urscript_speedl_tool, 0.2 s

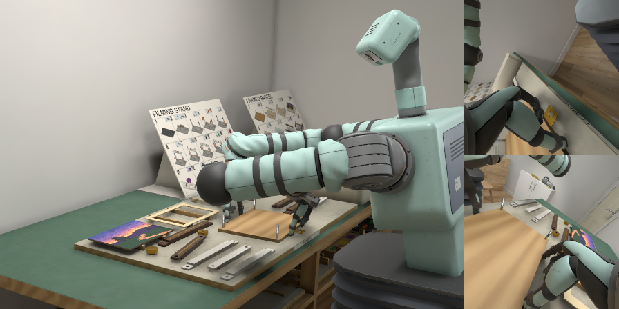R 29 532 1729, 21 97 -11, -50 1 -86, 44, tips 7 -2 104, 14 81 105, 5 29 79. L 191 533 1650, -21 97 11, -55 -3 -84, 43, tips 19 2 104, 16 -26 74, 6 -82 105. Base. Camera 560, 1 20 98, 100 -4 0

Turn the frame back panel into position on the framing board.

speedl(in_tool([0.000, -0.002, -0.001, -0.01, 0.01, 0.02]), a=5) # right
rq_move(114) # right
set_thumb([0.012, 0.001, 0.000]) # right
set_index([0.014, -0.003, 0.002]) # right
set_middle([0.000, 0.000, 0.000]) # right
speedl(in_tool([-0.003, 0.000, 0.001, 0.00, 0.00, 0.00]), a=5) # left
rq_move(121) # left
set_thumb([-0.046, 0.000, -0.009]) # left
set_index([0.000, 0.000, 0.000]) # left
set_middle([-0.018, 0.009, 0.002]) # left
set_base([0.000, 0.000, 0.00])
